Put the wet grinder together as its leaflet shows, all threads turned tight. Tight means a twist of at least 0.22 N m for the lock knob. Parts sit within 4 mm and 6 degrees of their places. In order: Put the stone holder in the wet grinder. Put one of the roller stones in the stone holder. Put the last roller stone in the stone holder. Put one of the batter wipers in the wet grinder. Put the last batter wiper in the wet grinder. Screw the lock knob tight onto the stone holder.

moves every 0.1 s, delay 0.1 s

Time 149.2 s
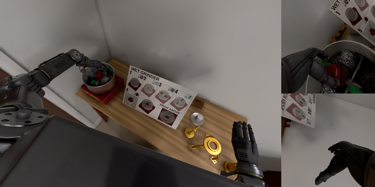C559 R600619272568540561461449577081t513490603i518589604m503590605r489590602l476588586e554598160 L429650380500600500421500439062t514501604i519426605m506426605r492466555l483467550e399582299 E519559

L492497494500461500500i500504500m500505500e476477485
L493497492500453500500t499500500i500504500m500505500e478479485
L496497492501450499500i500505500m500505500e485492485
L500497494501451498500i500505500m500505500e493507486
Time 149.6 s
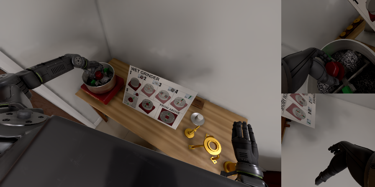C559 R600619272568540561461449577081t513490603i518589604m503590605r489590602l476588586e554598159 L426650378498600498450498413055t513500605i519432605m506433605r492466555l483467550e393577295 E519559

L501497498502454498500i500505500m500505500
L500498501502466499500i500505500m500505500
L499498501502480500500i500505500m499500500
Li500505500
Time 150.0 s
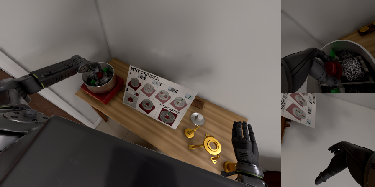C559 R600619272568540561461449577081t513490603i518589604m503590605r489590602l476588586e553598159 L426649377501600499494499400050t513500605i519438606m506437606r492466555l483467550e392579291 E519559

Li500506500m500498500
L500499499t500496500i500502499m500503499
Lt501485500i499507498m500508498r500500498l500500499
Lt501473498i499512496m500513496l500500498
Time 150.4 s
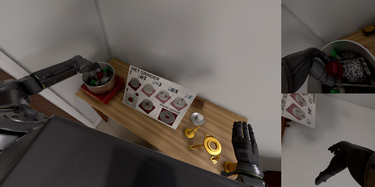C559 R600619272568540561461449577081t513490603i518589604m503590605r489590602l476588586e554598159 L426649378500600500498500400047t513498605i520440606m505438605r492466555l483467550e392580291 E519559

L500499499500502500500t502468495i498516495m500515495r500500497
L501499497500510500500t501476495l500500498
L501499497500521500500t502471491i498521494m499519494r500500498l500500498
L501499497500529500500r500500498
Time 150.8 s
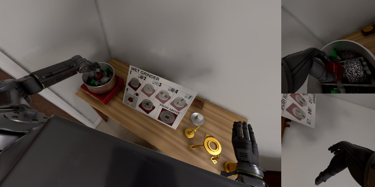C559 R600619272568540561461449577081t513490603i518589604m503590605r489590602l476588586e554598159 L426649378500600500493500400032t514486605i519442605m505441604r492466552l482467548e392580291 E519559

L500499498500533500500t501472492r500500498l500500498
L500499497500535500500i496521493m500519493r500500498
L500499497501533500500
L500499497501525500500t497471491r500499498l500499498
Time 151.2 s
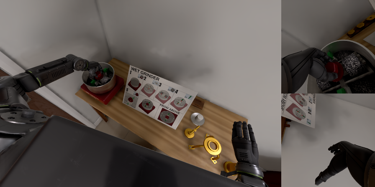C559 R600619272568540561461449577081t513490603i518589604m503590605r489590602l476588586e553598159 L426649377500600499460499409031t517487605i522444606m505443605r492467550l482467546e391577292 E519559

hold
Lt493471491m500517493
hold
Lt490471491r499499499l500499499
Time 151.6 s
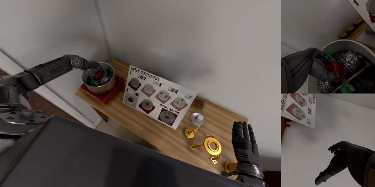C559 R600619272568540561461449577081t513490603i518589604m503590605r489590602l476588586e554598159 L426649377500600500446500416031t521486604i521443606m505444605r492466548l482466544e392577293 E519559

hold
Lt495485497i498511497m500509497
Lt501500500i500500501m500501500r501501501l500501501
Lt500501500i500499500m500499500
L501499497t500502500i500499500m501498500
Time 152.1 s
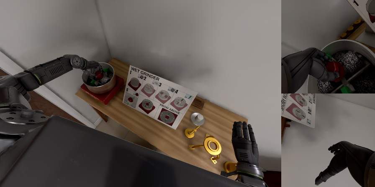C559 R600619272568540561461449577081t513490603i518589604m503590605r489590602l476588586e553598159 L426649378500600500445500416033t522488604i521441607m504443606r492466548l482465544e392577293 E519559

Lt499502500i500499499m501498500
Lt499503500i500499500m500498500
Lt496506500i499490499m500491499r500500502l500500501
Lt494506500i499488499m500487499r499500502l500500503
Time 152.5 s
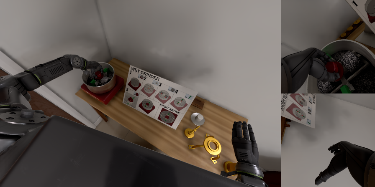C559 R600619272568540561461449577081t513490603i518589604m503590605r489590602l476588586e554598159 L426649377500600500445500417039t521490604i521439606m505439606r493466549l482466544e392578293 E519559

Lt494502500i499491499m501490499r499500504
Lt495499500i500497500m501496500
L500495499m500501500l500500501
L500489499r500500502l500500501
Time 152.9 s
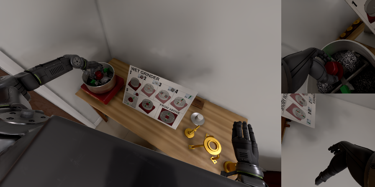C559 R600619272568540561461449577081t513490603i518589604m503590605r489590602l476588586e554598159 L426649377500600500445500417052t514493604i520429605m505428605r492466553l481466547e392578293 E519559

L500484497504499499500m500501500l500500501
L499482494510495498500r500500502l500500501
L498483489515492496500
L497485484517490495500l501501502
